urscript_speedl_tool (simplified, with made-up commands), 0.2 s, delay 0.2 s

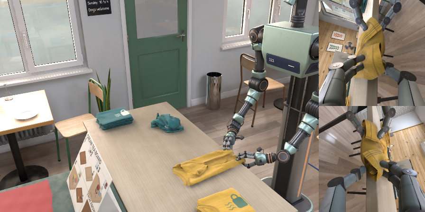R 377 1042 1496, -35 26 -90, -30 -94 -15, 30, tips 0 -22 144, 12 25 146, -12 25 146. L 424 1040 1396, -93 26 24, 31 94 16, 31, tips 0 24 145, 12 -23 146, -12 -24 147. Base. Camera 1035, -2 43 90, 100 4 0

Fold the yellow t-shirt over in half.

right: speedl(in_tool([0.001, 0.002, 0.001, 0.00, 0.00, 0.00]), a=5)
right: rq_move(234)
right: set_thumb([0.000, 0.025, -0.008])
right: set_index([0.000, -0.027, -0.005])
right: set_middle([0.000, -0.022, -0.005])
left: speedl(in_tool([0.001, 0.000, -0.002, 0.00, 0.00, 0.00]), a=5)
left: rq_move(241)
left: set_thumb([0.000, 0.026, 0.015])
left: set_index([0.000, -0.009, 0.006])
left: set_middle([0.000, -0.012, 0.006])
set_base([0.000, 0.000, 0.00])
